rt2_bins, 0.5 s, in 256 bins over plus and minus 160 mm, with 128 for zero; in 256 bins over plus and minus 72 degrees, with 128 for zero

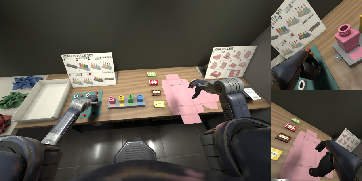R 410 -401 217, 0 0 -100, 97 -26 0, 68, tips 15 5 125, 24 88 125, 6 89 125, -10 41 66, -21 39 60. L 467 289 31, 0 0 -100, -100 -3 0, 0, tips 15 -36 124, 16 -58 125, 6 -44 73, -10 -41 65, -21 -39 59. Base. Camera 104 -6 711, 57 -4 -82, -7 -100 0

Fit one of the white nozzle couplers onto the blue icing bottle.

0 128 128 128 128 128 128 75 128 128 128 128 128 128 128 128 128 128 128 128 128 128 128 128 127 136 128 128 127 255 128 126 128 128 129 128 128 128 125 128 128 125 128 128 126 128 128 128
